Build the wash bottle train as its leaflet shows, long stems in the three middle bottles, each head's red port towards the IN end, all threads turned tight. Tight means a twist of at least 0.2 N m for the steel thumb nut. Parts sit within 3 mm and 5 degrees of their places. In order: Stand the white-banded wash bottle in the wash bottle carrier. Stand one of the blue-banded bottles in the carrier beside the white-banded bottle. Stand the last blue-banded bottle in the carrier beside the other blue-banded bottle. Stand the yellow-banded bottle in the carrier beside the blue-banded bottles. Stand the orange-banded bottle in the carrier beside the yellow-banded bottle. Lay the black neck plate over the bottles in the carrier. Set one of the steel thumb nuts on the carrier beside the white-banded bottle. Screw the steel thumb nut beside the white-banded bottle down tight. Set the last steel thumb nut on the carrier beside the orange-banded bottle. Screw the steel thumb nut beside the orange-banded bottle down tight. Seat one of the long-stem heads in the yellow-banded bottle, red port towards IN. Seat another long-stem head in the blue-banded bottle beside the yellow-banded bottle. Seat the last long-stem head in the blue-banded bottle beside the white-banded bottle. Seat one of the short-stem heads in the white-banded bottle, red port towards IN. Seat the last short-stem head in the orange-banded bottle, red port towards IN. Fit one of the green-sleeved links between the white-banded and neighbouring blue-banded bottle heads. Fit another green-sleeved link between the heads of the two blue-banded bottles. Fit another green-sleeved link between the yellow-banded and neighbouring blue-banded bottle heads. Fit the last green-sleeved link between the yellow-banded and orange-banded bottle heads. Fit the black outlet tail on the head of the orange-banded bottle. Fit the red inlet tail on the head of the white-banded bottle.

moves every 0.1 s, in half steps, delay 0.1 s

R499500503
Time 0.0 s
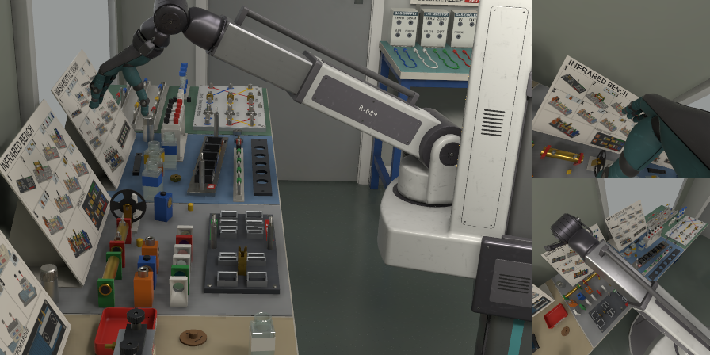C522 R427627660500600500404500527093t515490622i521603619m504605623r487605619l472601598e477588661

R499496503
R499484503e500484500
R499468503e500468500
R499454503e500454500
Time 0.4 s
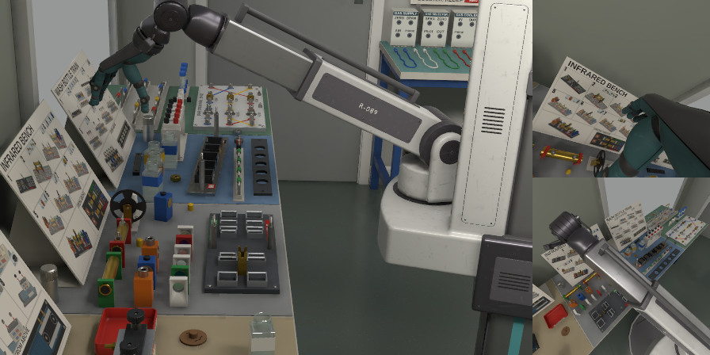C522 R427624660500600500404500527093t515490622i521603619m504605623r487605619l472601598e477587661

R499446503e499448498
R499438503e497440499
R499444503e497446499
R499452503e499452498
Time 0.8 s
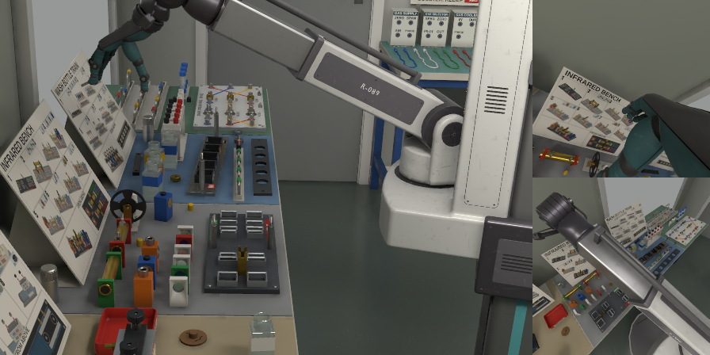C522 R427612660499600500404499527093t515490622i521603619m504605623r487605619l472601598e477576661

R498456501e499456498
R497456502e498454501
R498458504e499458498
R499468503e502466499
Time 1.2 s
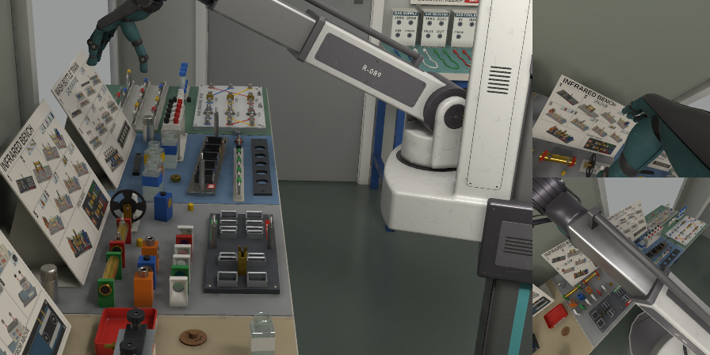C522 R427603660500600500404500527093t515490622i521603619m504605623r487605619l472601598e477566661

R499484503
hold
hold
hold
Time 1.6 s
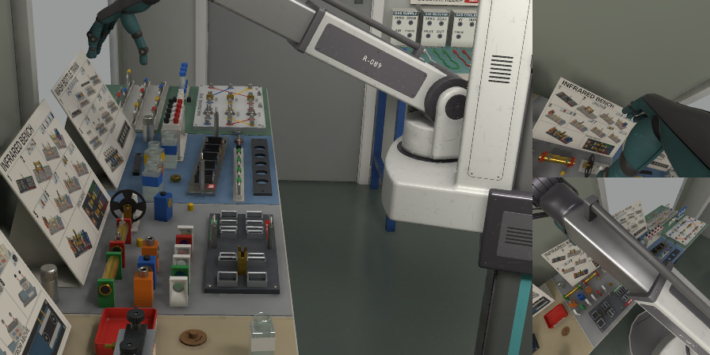C522 R427600660500600500404500527093t515490622i521603619m504605623r487605619l472601598e477562661

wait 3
Ri501500500r500490503l500497501
Ri502500500m501500500r500466500l501481506
Rm502500500r502438482l505453501
Rm502500500r503441465l509439479
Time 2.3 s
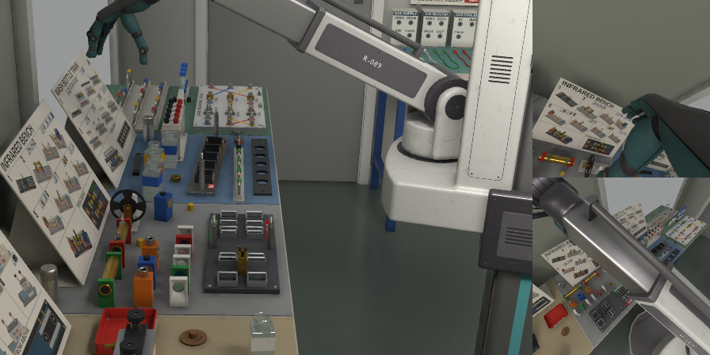C522 R427600660500600500404500527093t515490622i522603619m504605623r487594622l472596601e477562661

Ri501500500r504461459l509452470
Rr503485473l506476472
Rl503493486
Rt500501500m500499500r500498495l502498493
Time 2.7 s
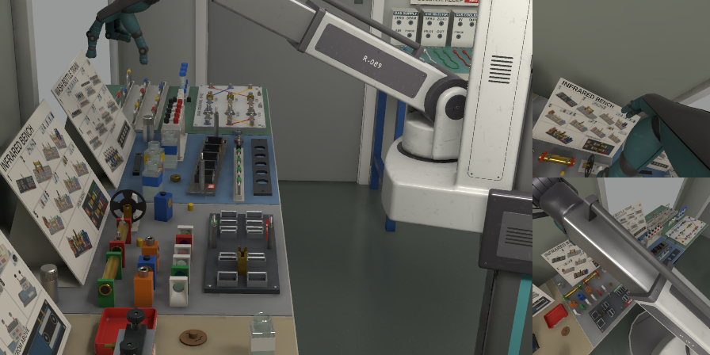C522 R427600660500600500404500527093t515490622i524603619m506605623r491533583l480535578e477562661

R507504493t500504500i500497501m500496500
R517512479500498500500t500508500i500494502m500492500
R532524458500496500500t500510500i500491503m500490500r500500499
R545534437500494500500t500511500i500492502m500489500
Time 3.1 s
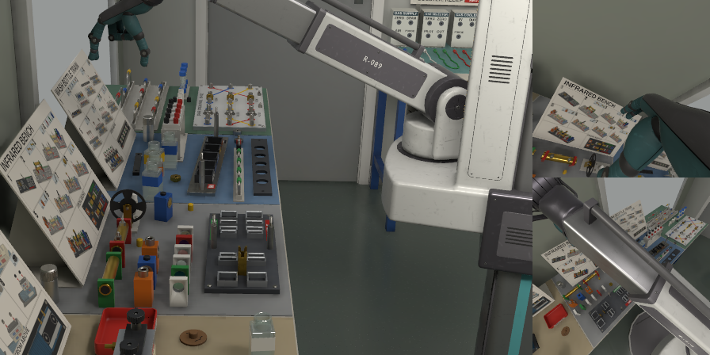C522 R429601657500600500404499526092t515494622i524601620m506601623r491531578l481532571e478563659

R555540424500492500500t500511500i500491502m500489500
R558542420499492498500t500511500i500491501m500489500
R559544419499492498500t500508500i500491501m500495500
R559544419499492498500t500501500m500495500
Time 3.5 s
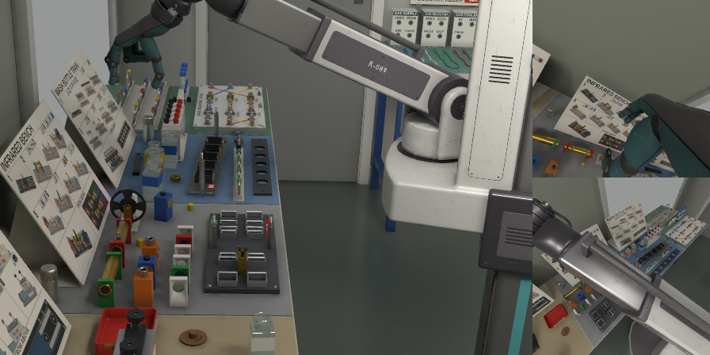C522 R440609642499600500402499522066t515507622i524590623m506588623r491531578l481532571e489570647

R559542419499492498500t500499500i500497500
R558544420499492498500t500499500
R559544419499492498500t500502500i500499500
R559542419499492498500t500504500i500498500m500498500r500500499
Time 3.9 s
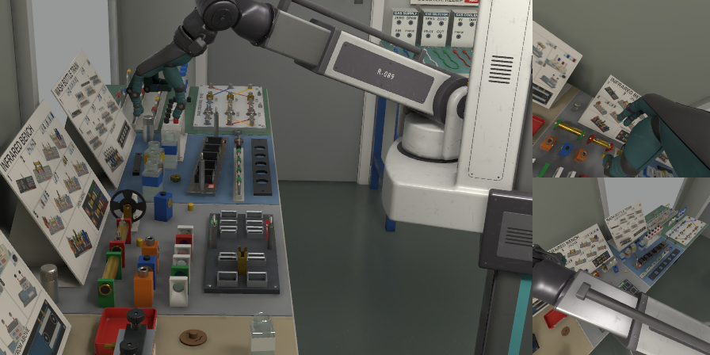C522 R452618624500600501401499516059t515509622i524583623m506583623r491531578l481532571e501578634

R558542420500492500500t500501500i500501500m500501500
R558544420498492501500t500501500i500501500m500501500
R558544420497492499500i500501500
R559544419499492498500
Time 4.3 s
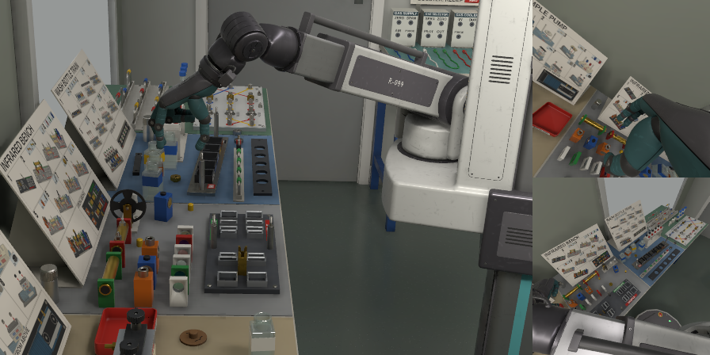C522 R465628606499600501401499510056t515512622i524583623m506583623r491531578l481532571e512587621

R559544419499492498500i500499500
R558542420499492498500
R558542420499492498500
R558542420499492498500
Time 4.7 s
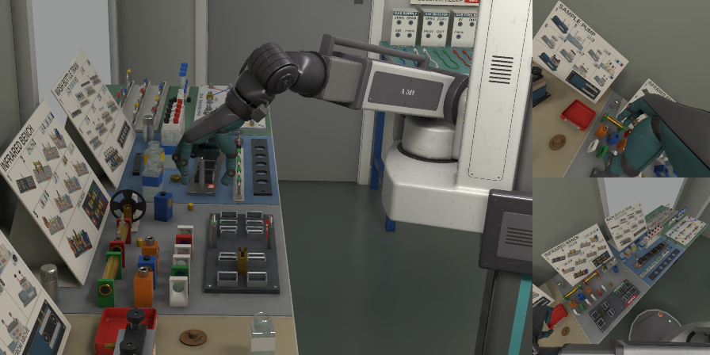C522 R478637588499600501400499505056t515512622i524583623m506583623r491531578l481532570e523594608

R559544419499492498500
R559542419499492498500
R558542420497492499500
R558544420497492499500
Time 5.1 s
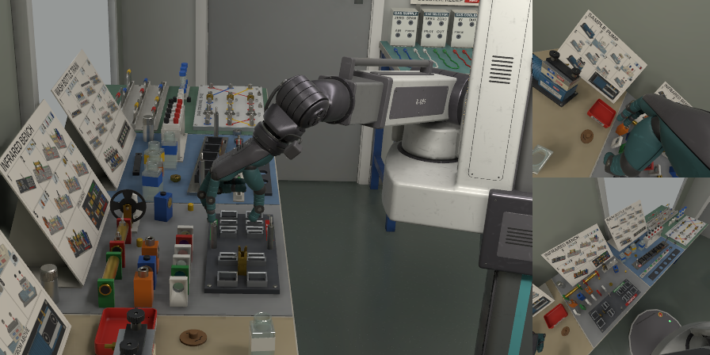C522 R490647570500600501400500499056t515512622i524583623m506583623r491531578l481532570e533602594

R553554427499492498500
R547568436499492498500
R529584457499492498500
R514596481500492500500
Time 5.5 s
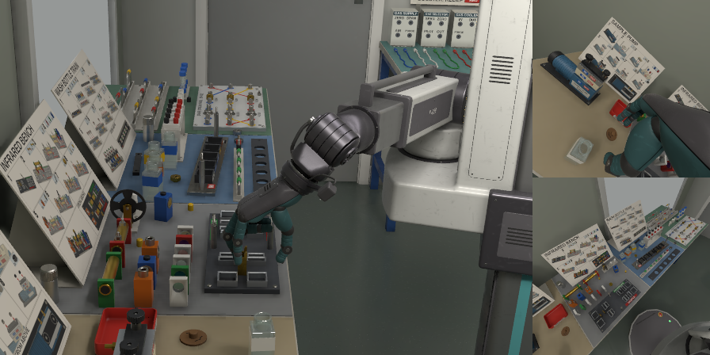C522 R502658554500600501400500494056t515512622i524583623m506583623r491531578l481532570e541611582

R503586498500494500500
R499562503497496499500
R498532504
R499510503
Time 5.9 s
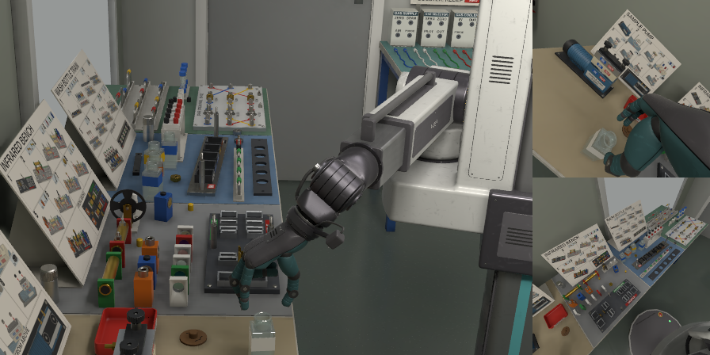C522 R504676551500600501401500489056t515512622i524583623m506583623r491531578l481532570e543626581

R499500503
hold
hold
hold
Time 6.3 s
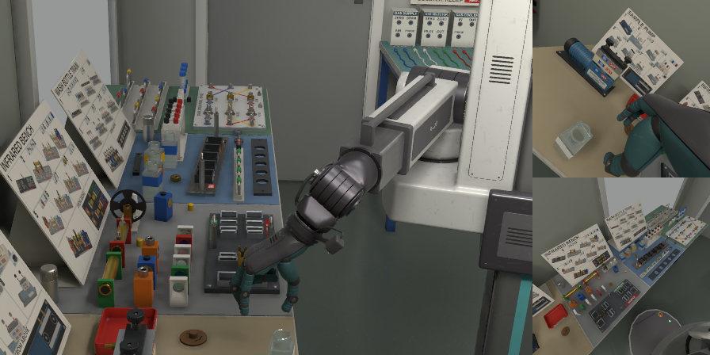C522 R504678551500600500401500489056t515512622i524583623m506583623r491531578l481532570e543627581

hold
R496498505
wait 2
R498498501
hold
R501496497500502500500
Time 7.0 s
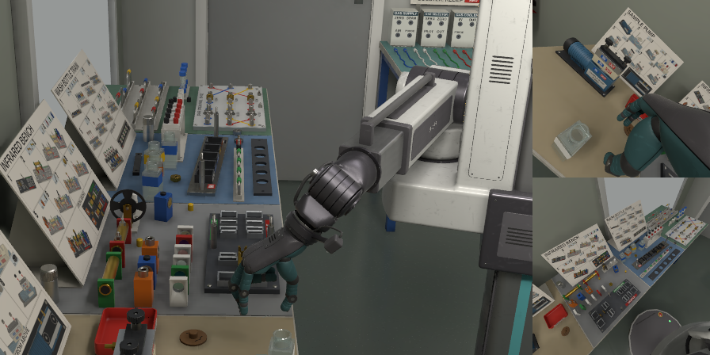C522 R503677552500600500401500489056t515512622i524583623m506583623r491531578l481532570e543627581

R509494485500510500500
R520492468500520500500
R530488447502530499500
R535490439502534499500
